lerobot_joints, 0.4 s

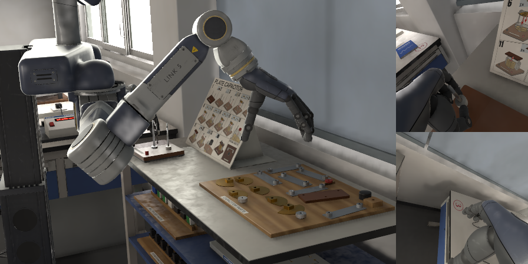R joints 90 91 -48 92 82 -96 14, 401 -490 360, 0 0 -100, 97 -26 0, 96, tips 15 -12 123, 21 106 124, 4 106 125, -13 107 122, -28 104 102. L joints 85 58 -33 44 40 -57 9, 351 792 61, 28 -10 -95, -37 -93 -1, 8, tips 18 -31 107, 18 -62 108, 7 -45 63, -10 -43 56, -22 -41 51. Torso joints 616. Base. Camera 22 -1565 651, 20 95 -24, 97 -22 -5
{"right_j1.pos": 90.2, "right_j2.pos": 90.8, "right_j3.pos": -47.8, "right_j4.pos": 92.4, "right_j5.pos": 81.9, "right_j6.pos": -96.4, "right_j7.pos": 13.8, "right_grip.pos": 100, "right_thumb_x.pos": 15.0, "right_thumb_y.pos": -12.1, "right_thumb_z.pos": 123.1, "right_index_x.pos": 21.1, "right_index_y.pos": 105.7, "right_index_z.pos": 124.2, "right_middle_x.pos": 4.0, "right_middle_y.pos": 106.3, "right_middle_z.pos": 125.3, "right_ring_x.pos": -12.5, "right_ring_y.pos": 106.7, "right_ring_z.pos": 121.6, "right_little_x.pos": -28.1, "right_little_y.pos": 104.4, "right_little_z.pos": 102.2, "left_j1.pos": 85.1, "left_j2.pos": 57.8, "left_j3.pos": -33.4, "left_j4.pos": 44.4, "left_j5.pos": 39.9, "left_j6.pos": -57.1, "left_j7.pos": 9.3, "left_grip.pos": 8, "left_thumb_x.pos": 17.6, "left_thumb_y.pos": -30.7, "left_thumb_z.pos": 106.5, "left_index_x.pos": 17.7, "left_index_y.pos": -61.8, "left_index_z.pos": 108.4, "left_middle_x.pos": 6.7, "left_middle_y.pos": -45.1, "left_middle_z.pos": 62.9, "left_ring_x.pos": -10.0, "left_ring_y.pos": -42.8, "left_ring_z.pos": 55.9, "left_little_x.pos": -21.7, "left_little_y.pos": -41.4, "left_little_z.pos": 50.9, "t1.pos": 615.6, "forward.pos": 0.0, "left.pos": 0.0, "turn_left.pos": 0.0}

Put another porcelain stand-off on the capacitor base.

{"right_j1.pos": 90.2, "right_j2.pos": 90.8, "right_j3.pos": -47.8, "right_j4.pos": 92.4, "right_j5.pos": 81.9, "right_j6.pos": -96.4, "right_j7.pos": 13.8, "right_grip.pos": 100, "right_thumb_x.pos": 14.9, "right_thumb_y.pos": -12.0, "right_thumb_z.pos": 123.1, "right_index_x.pos": 21.1, "right_index_y.pos": 105.6, "right_index_z.pos": 124.2, "right_middle_x.pos": 3.9, "right_middle_y.pos": 106.3, "right_middle_z.pos": 125.3, "right_ring_x.pos": -12.6, "right_ring_y.pos": 106.7, "right_ring_z.pos": 121.6, "right_little_x.pos": -28.2, "right_little_y.pos": 104.3, "right_little_z.pos": 102.2, "left_j1.pos": 84.2, "left_j2.pos": 55.7, "left_j3.pos": -33.5, "left_j4.pos": 40.6, "left_j5.pos": 40.6, "left_j6.pos": -52.1, "left_j7.pos": 6.8, "left_grip.pos": 0, "left_thumb_x.pos": 18.3, "left_thumb_y.pos": -36.9, "left_thumb_z.pos": 103.3, "left_index_x.pos": 19.1, "left_index_y.pos": -52.6, "left_index_z.pos": 104.0, "left_middle_x.pos": 6.7, "left_middle_y.pos": -44.4, "left_middle_z.pos": 62.5, "left_ring_x.pos": -10.1, "left_ring_y.pos": -43.1, "left_ring_z.pos": 55.7, "left_little_x.pos": -21.1, "left_little_y.pos": -40.6, "left_little_z.pos": 51.6, "t1.pos": 615.6, "forward.pos": 0.0, "left.pos": 0.0, "turn_left.pos": 0.0}
